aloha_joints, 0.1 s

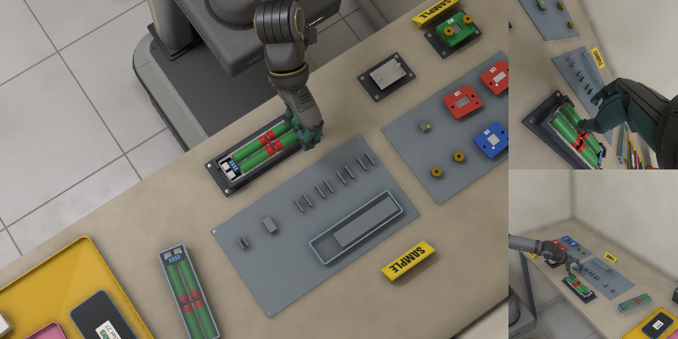R joints 64 -26 36 128 38 34 -55, 416 -116 56, 8 -27 -96, 100 2 8, 25, tips 13 14 105, 12 66 105, 5 36 62. Torso joints 335. Base. Camera 704 -403 1230, -23 16 -96, 56 83 0
[1.124, -0.457, 0.637, 2.229, 0.663, 0.591, -0.957, 0.31, 0.013, 0.014, 0.105, 0.012, 0.066, 0.105, 0.005, 0.036, 0.062, 0.335, 0.000, 0.000, 0.000]

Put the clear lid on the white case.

[1.325, -0.299, 0.936, 2.048, 0.440, 0.544, -0.709, 0.50, 0.012, 0.003, 0.105, 0.012, 0.075, 0.105, 0.005, 0.036, 0.062, 0.335, 0.000, 0.000, 0.000]
